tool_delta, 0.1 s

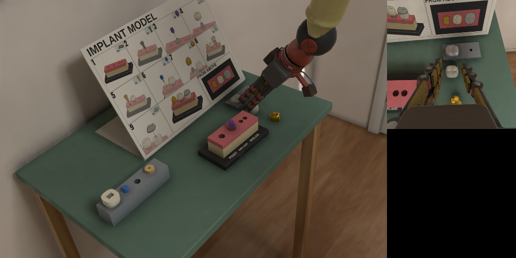R 95 695 958, -43 81 40, 68 0 73, 40. Camera 747, -6 64 77, 100 9 0

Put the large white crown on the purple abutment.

R496501512500500500500
